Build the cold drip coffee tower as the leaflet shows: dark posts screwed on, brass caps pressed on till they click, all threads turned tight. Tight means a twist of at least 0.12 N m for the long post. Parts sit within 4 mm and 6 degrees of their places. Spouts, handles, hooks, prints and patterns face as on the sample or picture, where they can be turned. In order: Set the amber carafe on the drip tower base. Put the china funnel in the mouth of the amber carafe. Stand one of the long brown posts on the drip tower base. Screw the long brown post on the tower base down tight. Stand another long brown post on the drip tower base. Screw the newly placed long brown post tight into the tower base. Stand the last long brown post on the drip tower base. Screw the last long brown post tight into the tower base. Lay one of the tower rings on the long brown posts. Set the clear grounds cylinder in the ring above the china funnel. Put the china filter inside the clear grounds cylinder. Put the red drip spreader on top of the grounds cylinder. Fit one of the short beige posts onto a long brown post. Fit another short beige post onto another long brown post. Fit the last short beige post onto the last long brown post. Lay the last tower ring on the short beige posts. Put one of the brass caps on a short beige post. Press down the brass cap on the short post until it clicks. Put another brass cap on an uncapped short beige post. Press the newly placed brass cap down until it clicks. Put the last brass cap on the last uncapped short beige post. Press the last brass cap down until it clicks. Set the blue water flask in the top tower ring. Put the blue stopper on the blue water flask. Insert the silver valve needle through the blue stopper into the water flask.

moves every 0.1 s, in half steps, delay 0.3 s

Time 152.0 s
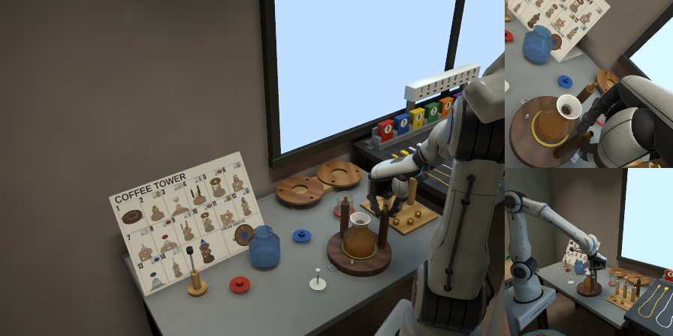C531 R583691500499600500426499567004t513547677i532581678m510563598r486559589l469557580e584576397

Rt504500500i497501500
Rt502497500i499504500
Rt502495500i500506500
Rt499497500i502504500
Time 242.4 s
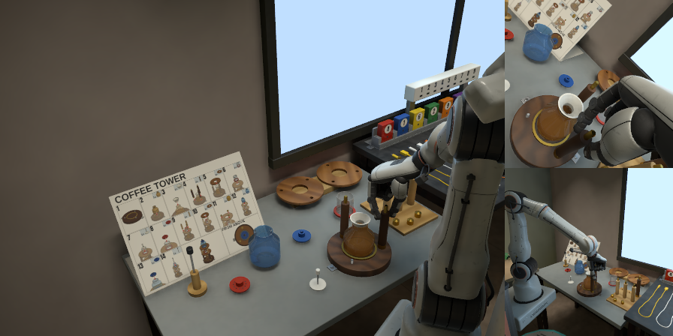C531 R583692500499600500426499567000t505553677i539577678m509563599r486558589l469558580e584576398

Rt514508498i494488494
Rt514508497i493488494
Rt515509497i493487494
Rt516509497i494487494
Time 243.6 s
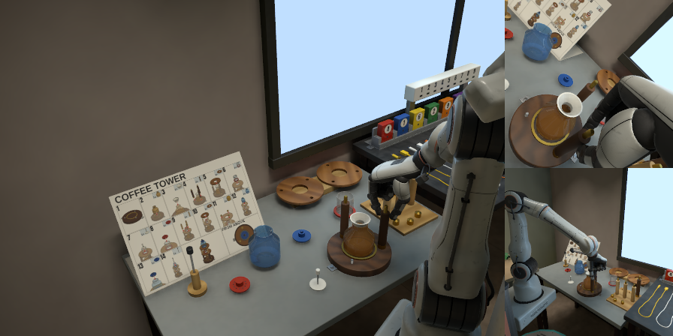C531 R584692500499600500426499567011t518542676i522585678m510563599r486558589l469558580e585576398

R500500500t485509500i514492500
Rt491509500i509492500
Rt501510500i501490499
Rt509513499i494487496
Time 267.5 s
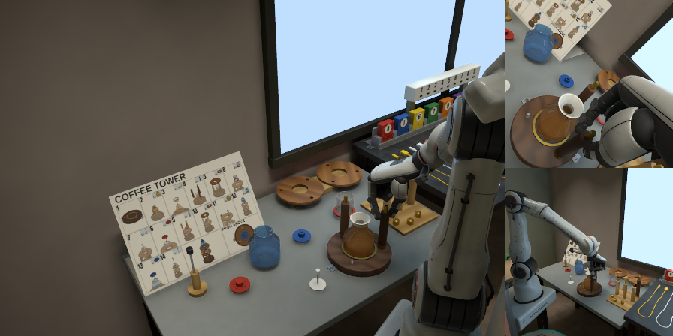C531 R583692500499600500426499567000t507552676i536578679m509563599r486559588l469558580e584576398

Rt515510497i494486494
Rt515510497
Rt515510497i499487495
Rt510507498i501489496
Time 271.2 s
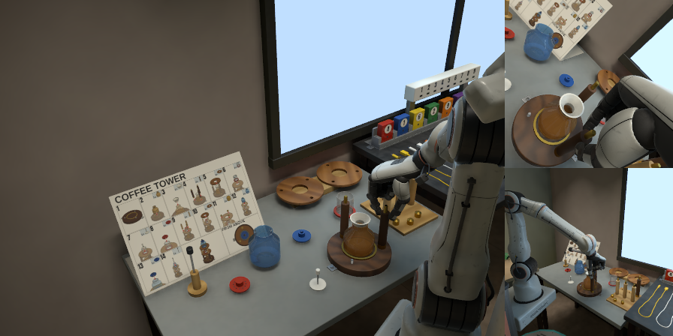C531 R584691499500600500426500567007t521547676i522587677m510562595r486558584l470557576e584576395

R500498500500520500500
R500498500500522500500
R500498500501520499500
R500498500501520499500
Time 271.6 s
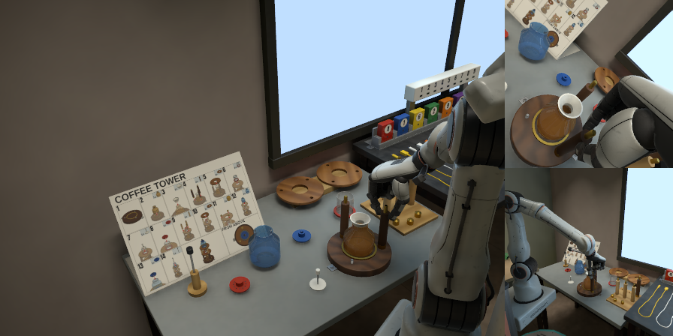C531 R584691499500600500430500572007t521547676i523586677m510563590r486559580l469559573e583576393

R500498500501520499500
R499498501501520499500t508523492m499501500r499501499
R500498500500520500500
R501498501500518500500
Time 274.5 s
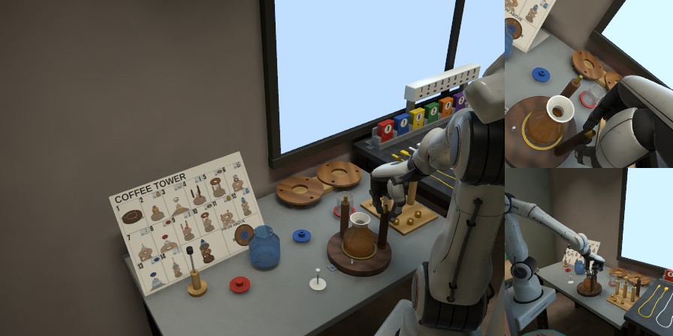C531 R584691499500600500456500590014t520542676i523590678m509564590r486561580l469559573e581577384

Rm500499507r500501505l501498504
Rm500502505r500500503l501498504
Rm500500503r500500503l501500503
Ri499500500m500500502
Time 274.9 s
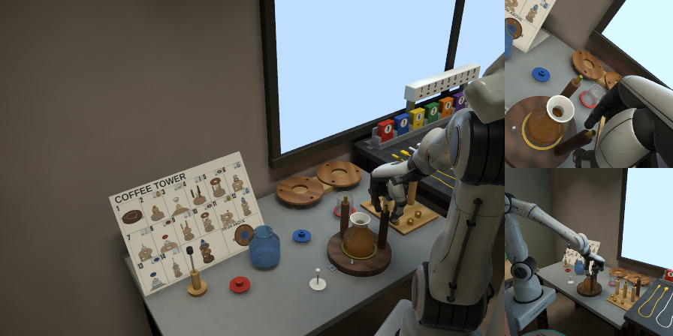C531 R584691499501600500456500590022t521536676i522597678m509561600r486557589l469556579e581577384

R500496500r500499501l500501502
R500476500
R499452501
R501430504
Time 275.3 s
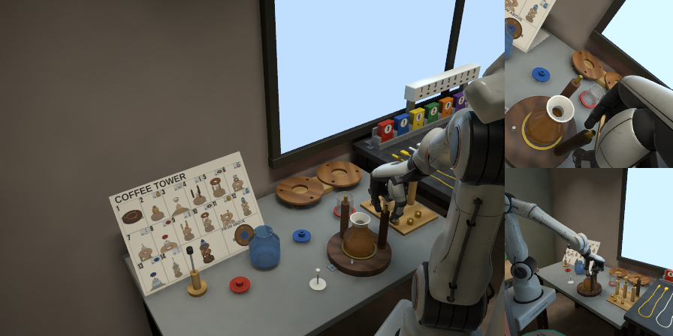C531 R584691499501600500456500590022t521536676i522597678m509561605r486558593l470555583e581577384

R504420513
R516424535
R526432559
R533446575499498501500
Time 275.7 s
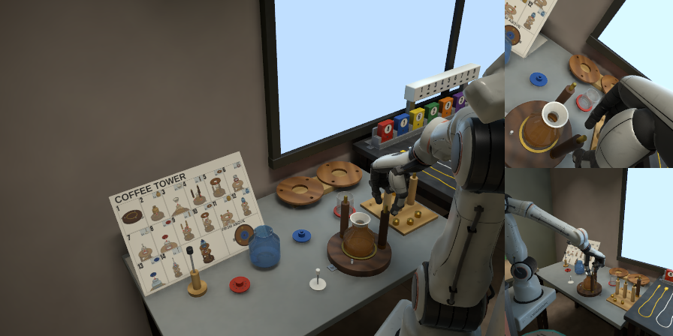C531 R584682499501600501456500590022t521536676i521597678m509561605r486557594l469555585e580577379

R537458582
R539470586
R540480588
R541484592501498499500
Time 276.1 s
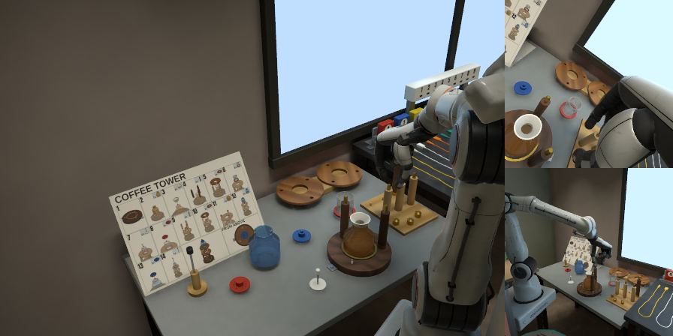C531 R588666510500600500455500590022t521536676i521597678m509561605r486557594l470555585e581576387

R540492590
R540496590
R540502590503500500500
R539508592
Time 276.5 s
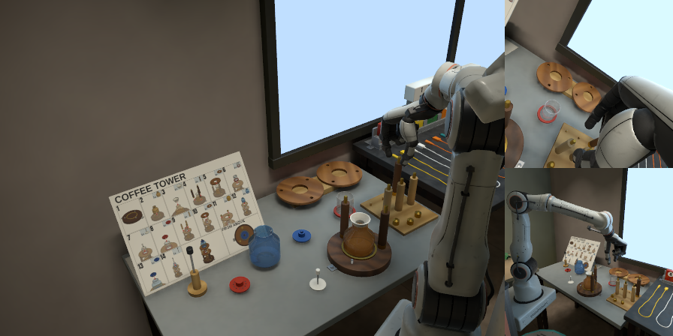C531 R597661529500600499454501589022t521536676i521597678m509561605r486557594l470555585e587576406

R540516590503498500500
R537528585
R533542578
R526554562
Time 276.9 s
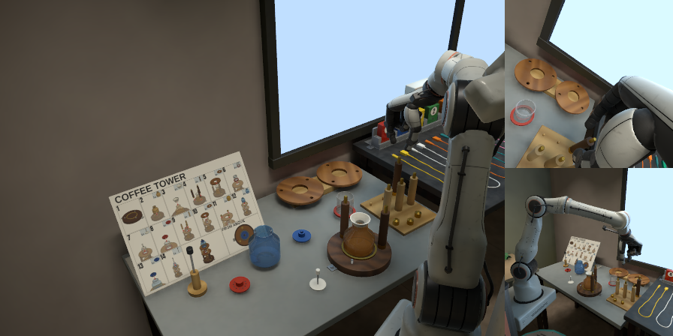C531 R606662549500600498454501589022t521536676i521597678m509561605r486557594l470555585e594582426

R520558545504500499500
R509554523
R501544504
R499526499
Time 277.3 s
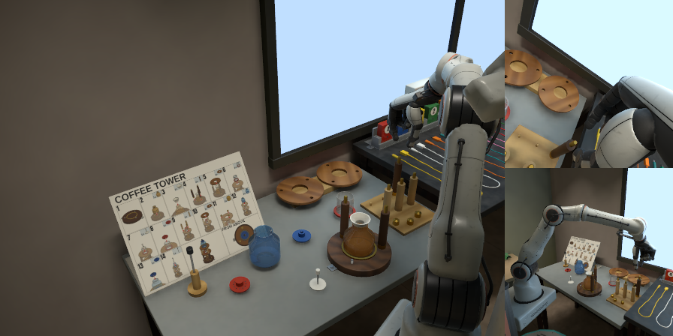C531 R614670566500600498453502588022t521536676i521597678m509561605r486557594l470555585e601592444

hold
hold
hold
hold
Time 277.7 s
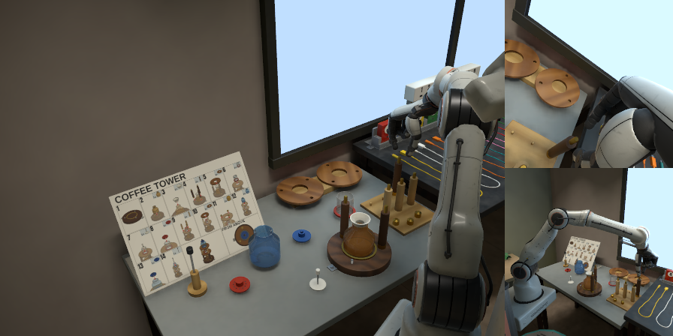C531 R615680570500600499453501588022t521536676i521597678m509561605r486557594l470555585e602595448

R494516497
R490534496501500501500
R493544496
R497544497
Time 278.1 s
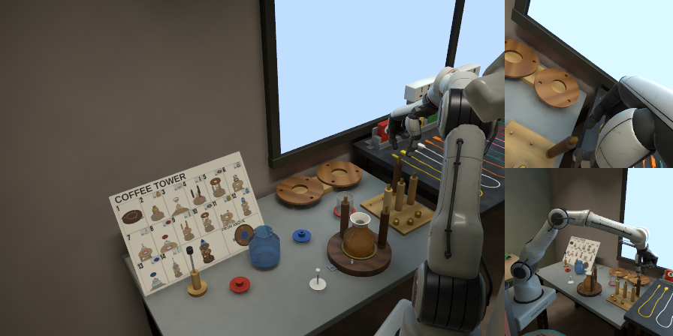C531 R615680570500600500453500588022t521536676i521597678m509561605r486557594l470555585e602594448

R499540499
R499534499
R499520499
hold
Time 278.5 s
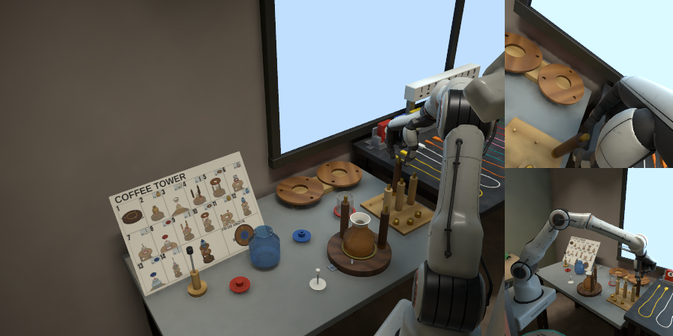C531 R614690570500600500453500588022t521536676i521597678m509561605r486557594l470555585e602596449

hold
hold
hold
hold
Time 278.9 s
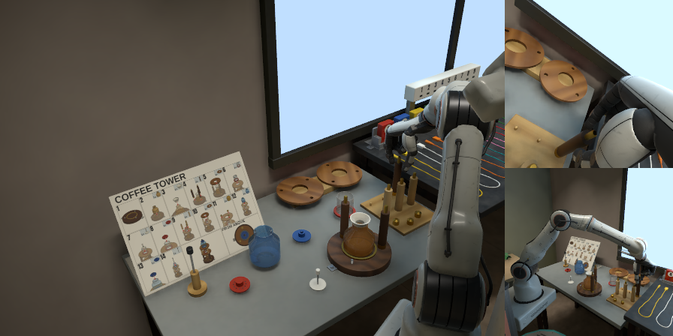C531 R614694570500600500453500588022t521536676i521597678m509561605r486557594l470555585e602597450

R500498497
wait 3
R500496497t500505500i500496500
hold
Ri500496500
Rt500504500i500496500
Ri500496500
Rt500503500i500495500
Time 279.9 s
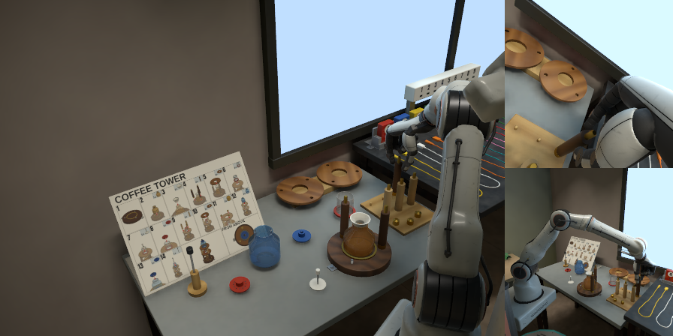C531 R614694569500600500453500588017t521540676i522595678m509561605r486557594l470555585e602596450

Rt500503500i500495500
Rt500504500i500495500
Rt500499500i500499500
Rt501505498i501495498m500500499r500500499l501500499
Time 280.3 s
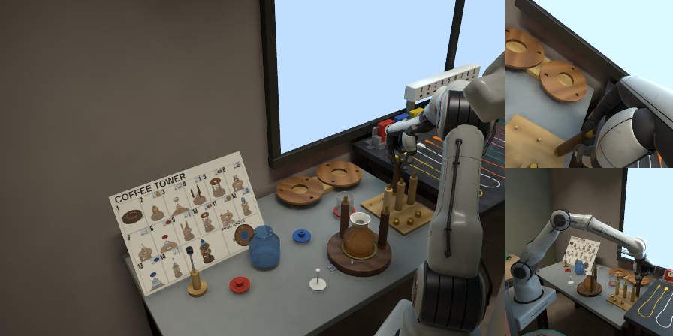C531 R614694569500600500453500588011t521543676i522590678m509561605r486557594l470555585e602596450

Rt501511497i502489497m500500496r500500496l501501496
Rt501515496i502486496m500499495
Rm500500495r500500496l501501496
Rt502515496i502486496m500500495r500500496l501501497
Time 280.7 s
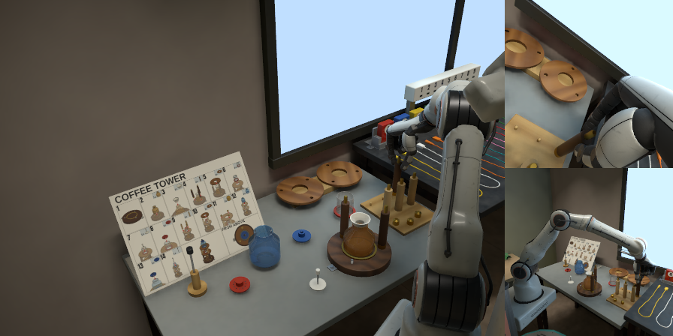C531 R614694569500600500453500588009t521544676i522587678m509562605r486557594l470555584e602596450

Rm500500496r500500496l501501497
Rm500500496r500501496l500501497
Rm500500496r500501496l500501497
Rm500500496r500501496l500501497
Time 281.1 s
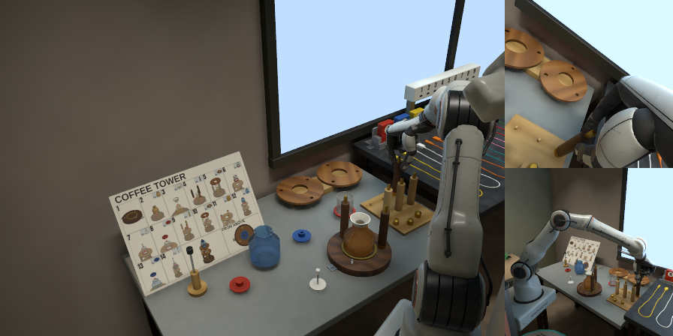C531 R614694569500600500453500588008t521545676i522586678m509562599r486557588l470557579e602596450

Rm500500496r499501496l500501497
hold
Rm500501497r499502498l500501498
hold
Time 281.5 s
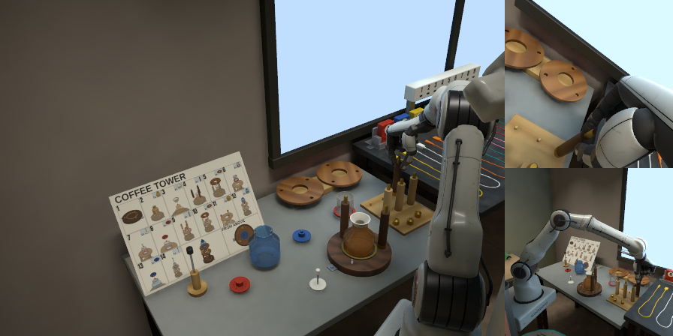C531 R614694569500600500453500588007t521545676i522586678m509562594r486558583l470558575e602596450

hold
R500472497m500501499r500502499
R500444497
R499418496500496500500
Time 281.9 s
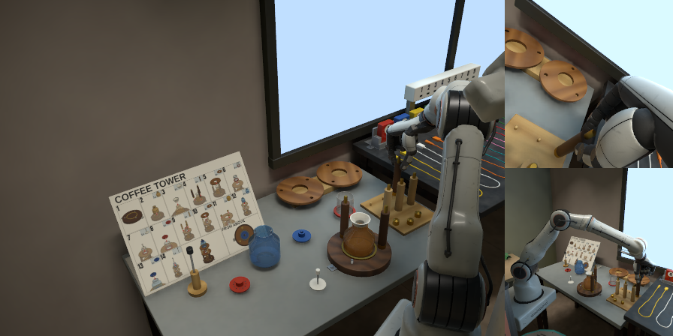C531 R614694569500600500453500588008t521545676i522586678m510563590r485560580l469560573e602596450

R496406493500492500500
R493398487500486500500
R489394480500480500500
R479402465499474501500
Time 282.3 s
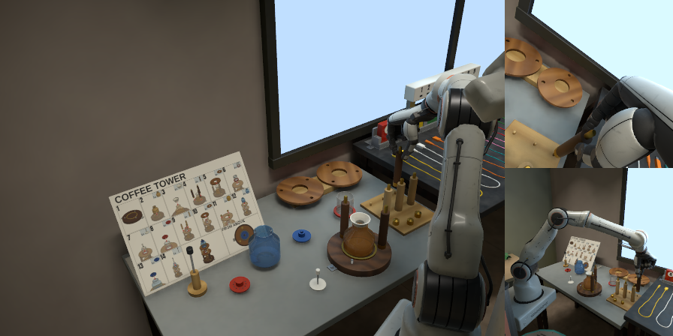C531 R614681569500600501451499587008t521545676i522586678m510564589r486561579l469560572e602594447

R467410448499472501500
R460424435497472500500
R453432425497470500500
R449444421497470503500
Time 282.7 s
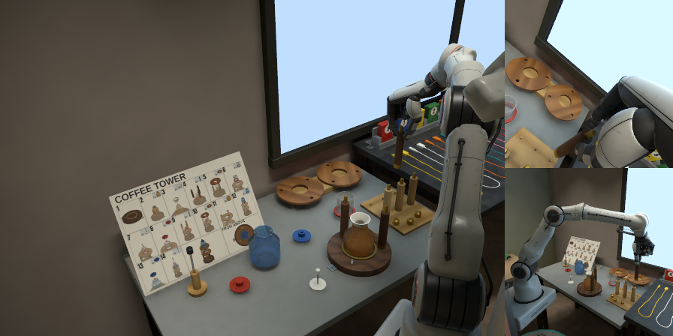C531 R610660563500600501438499578008t521545676i522586678m510564589r486561579l469560572e601591443

R449450418497470503500
R444458414496470501500
R443466413496470501500
R440476407496470501500
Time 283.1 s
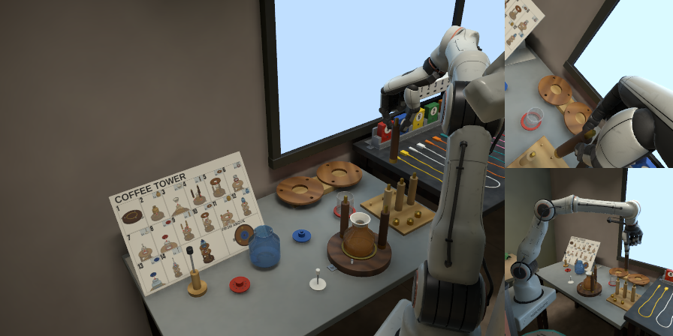C531 R600647547500600502422499563008t521545676i522586678m510564589r486561579l469560572e597585433

R443486410496470501500
R440496410496470501500
R440506410496470501500
R443516410496470501500
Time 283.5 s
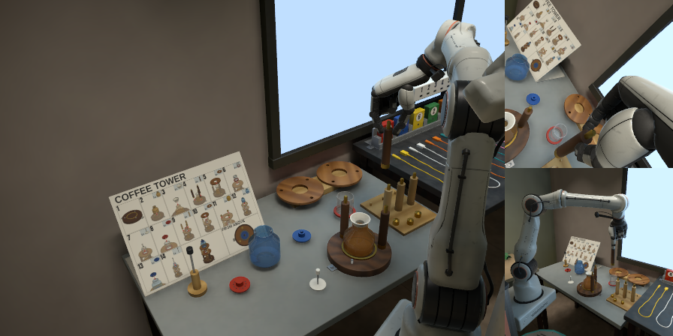C531 R588640529500600502411499545008t521545676i522586678m510564589r486561579l469560572e591579420

R442526408496470501500
R444536411496470501500
R446542415496470501500
R449550421496470501500
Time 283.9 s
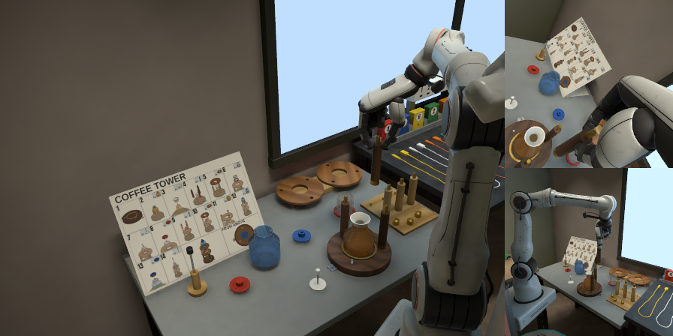C531 R576643509500600502403500524008t521545676i522586678m510564589r486561579l469560572e586576407

R450562425497470503500
R460576441499472501500
R473588456497476500500
R483592472496484501500
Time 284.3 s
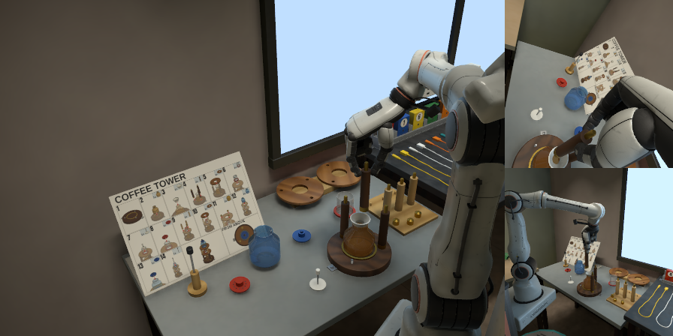C531 R564653492500600501400500502008t521545676i522586678m510564589r486561579l469560572e584576395

R490588484497490503500
R496572493
R500554497
R501526499
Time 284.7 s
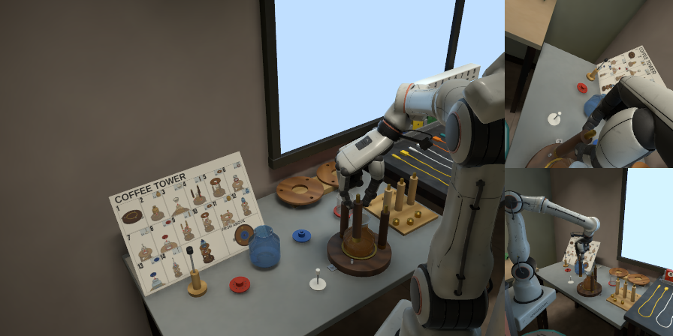C531 R559672484500600500401500487008t521546676i522586678m510564589r486561579l469560572e584576395

hold
hold
hold
hold
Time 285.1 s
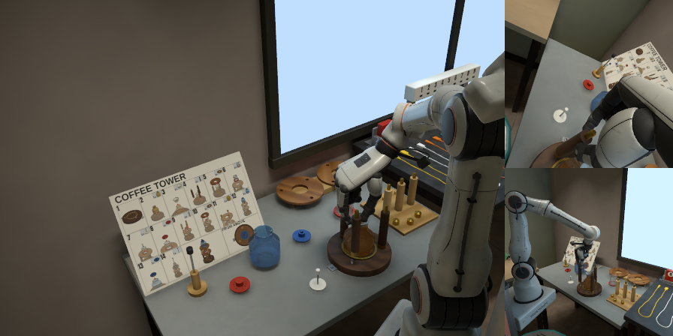C531 R559682483500600499401499486008t521546676i522586678m510564589r486561579l469560572e584576400

hold
R499500501
hold
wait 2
R497510503
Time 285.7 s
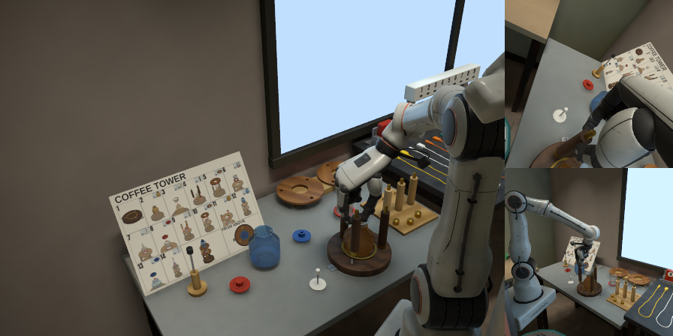C531 R558682483500600500401499486008t521546676i522586678m510564589r486561579l469560572e584576399

R494520506499500499500
R496522504
R497516503
R499508499
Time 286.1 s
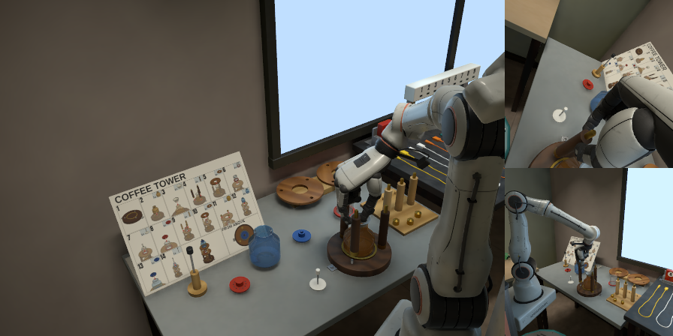C531 R558683484500600500401500486008t521546676i522586678m510564589r486561579l469560572e584576400

R500502500
hold
hold
hold
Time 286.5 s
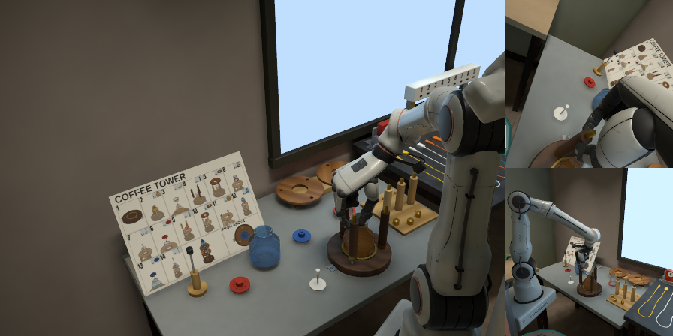C531 R557687484500600499401500486008t521546676i522586678m510564589r486561579l469560572e584576403

R500500497
R500502497
R500506500t503514496
R500508500
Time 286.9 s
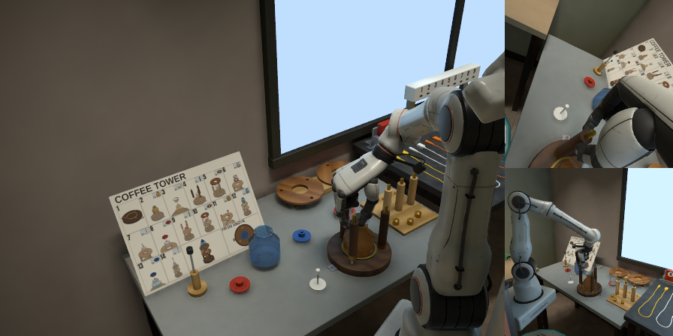C531 R557687484500600499401500486008t521546676i522586678m510564589r486561579l469560572e584576403

R500508500
R500508500
R501510499
R500498500
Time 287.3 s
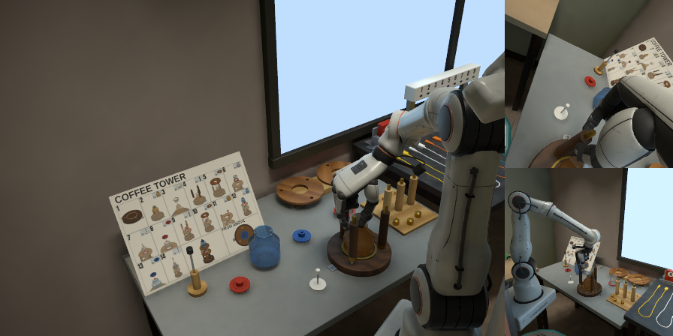C531 R557688484500600499401500486008t522545676i522586678m510564589r486561579l469560572e584576404

R500498500
hold
R500500497
hold
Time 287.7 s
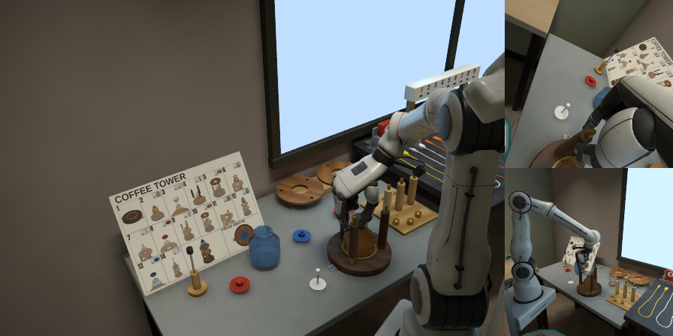C531 R557688484500600499401500486008t523546676i522586678m510564589r486561579l469560572e584576404

hold
R500492500
R500488500
hold
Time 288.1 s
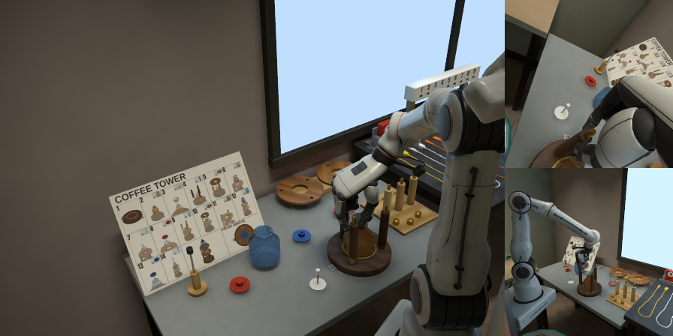C531 R557688484500600499401500486008t523546676i522586678m510564589r486561579l469560572e584576404

hold
hold
R499500499
R496502499
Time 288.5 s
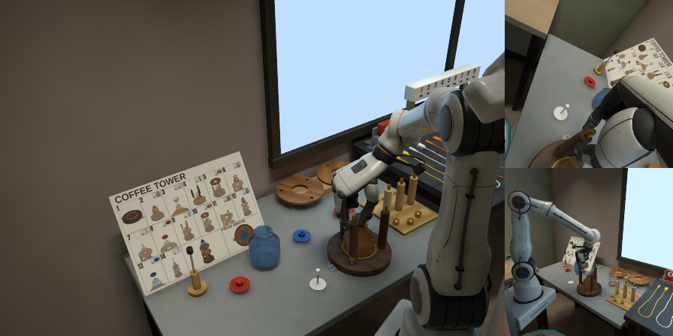C531 R557687484500600499401500486008t523546676i522586678m510564589r486561579l469560572e584576403

R494504500t500514496
R497504500
R500504500
R501506499
R500508500
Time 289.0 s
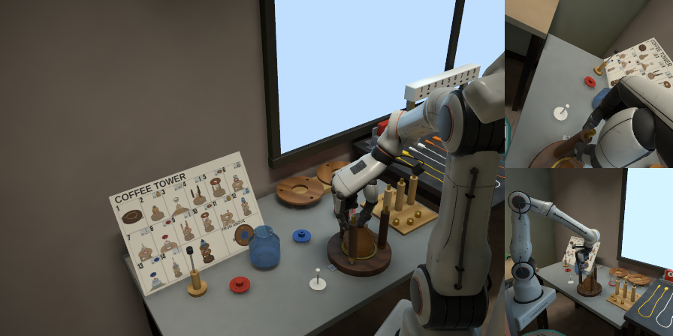C531 R557688484500600499401500486008t523546676i522586678m510564589r486561579l469560572e584576404

R500510500
R501510499
R503508497500500503500
R501508499t501515496
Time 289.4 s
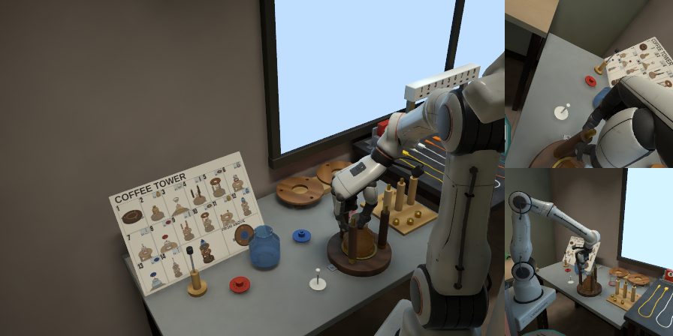C531 R557689484500600499401500486008t522546676i522586678m510564589r486561579l469560572e584576405

R501512499500500503500
R499498499500500500500t502515496
hold
hold
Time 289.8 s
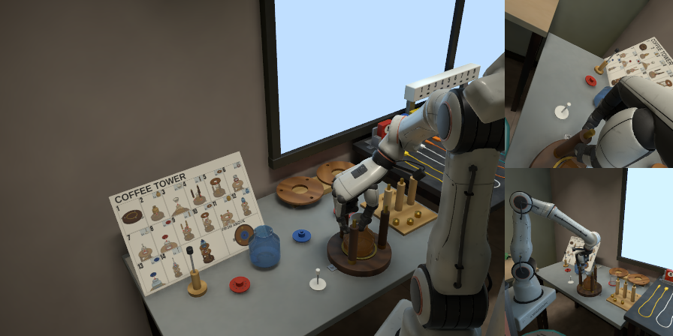C531 R557691484499600499401499486008t521545676i523585678m510564589r486561579l469560572e584576406

hold
R499496499
hold
Rt501511497i501490497m500500501r500500501l500500501
Rt500498500i500503500m500500503r500499502l500499502
Rt499495500i502505500m500499504r500499503l501499503
Rt494497500i507503500m500499504r500499503l501499503
Rt487502500i512498500m500500503r500500503
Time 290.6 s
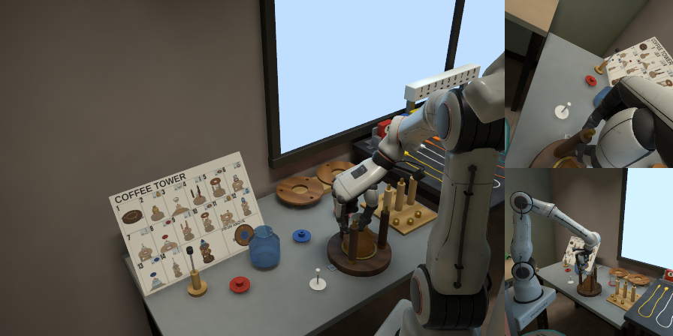C531 R557691484499600499401499486008t521545676i522585678m510564589r486561580l469560572e584576406

Rt484508500i514493500m500500503l501500502
Rt488510500i510492500r500500502
Rt498510500i503491499m500500502l500500502
Rt507512499i495488497r500499502
